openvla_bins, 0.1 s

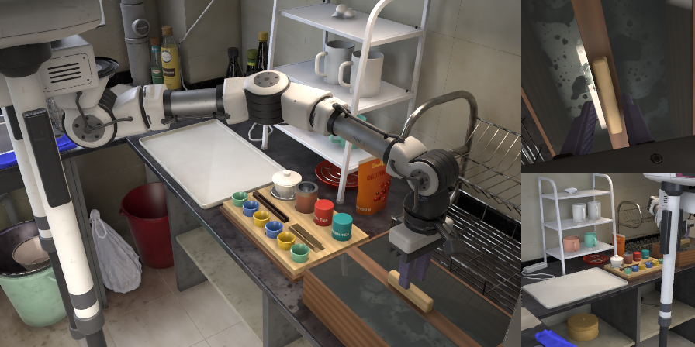R 280 191 930, 1 86 51, -84 28 -46, 30. Base. Camera 784, -1 -86 -51

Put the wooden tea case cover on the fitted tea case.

128 133 131 128 128 128 70 128 128 128
